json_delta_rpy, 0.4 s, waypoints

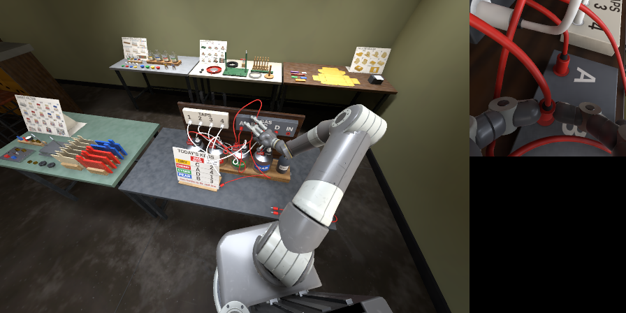R 736 -115 1056, 85 48 -20, 7 28 96, 10, tips 0 -19 158, 30 95 176, 0 15 160, -30 95 176. Base. Camera 13 142 1729, 62 -12 -77, -19 -98 0

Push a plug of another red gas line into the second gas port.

{"arm": {"position": {"x": 8.5, "y": -1.7, "z": 0.0}, "rotation": {"roll": 0.1, "pitch": -0.5, "yaw": 0.7}, "grip": 0.00, "thumb": {"thumb_x": 0.0, "thumb_y": 15.9, "thumb_z": -9.2}, "index": {"index_x": 0.0, "index_y": 0.7, "index_z": -0.5}, "middle": {"middle_x": 0.0, "middle_y": -23.0, "middle_z": -14.0}, "ring": {"ring_x": 0.0, "ring_y": -0.9, "ring_z": 0.4}}, "base": {"forward": 0.2, "left": 0.0, "turn_left": 0.0}}
